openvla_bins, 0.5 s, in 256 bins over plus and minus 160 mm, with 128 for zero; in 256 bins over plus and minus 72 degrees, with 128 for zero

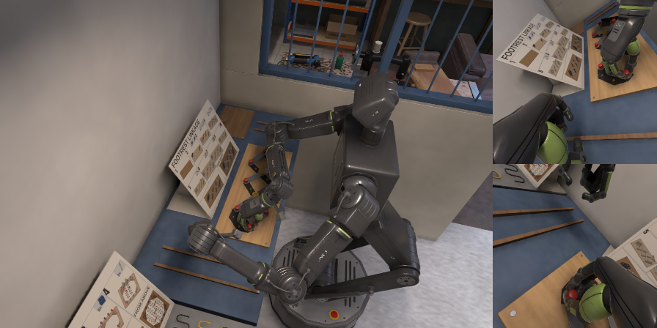R 14 236 1332, -4 70 71, -99 4 -10, 8, tips 16 35 124, 24 58 126, 5 58 125, -10 43 56, -22 42 51. L -132 268 1173, -4 70 71, 17 71 -69, 18, tips 17 -24 106, 17 -70 108, 6 -43 74, -10 -40 66, -21 -39 60. Base. Camera 1950, 4 -70 -71

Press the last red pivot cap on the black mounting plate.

128 131 131 128 128 128 0 128 128 128 128 128 128 128 128 128 128 128 128 128 128 128 128 128 128 128 128 128 47 128 128 128 128 128 128 128 128 128 128 128 128 128 128 128 128 128 128
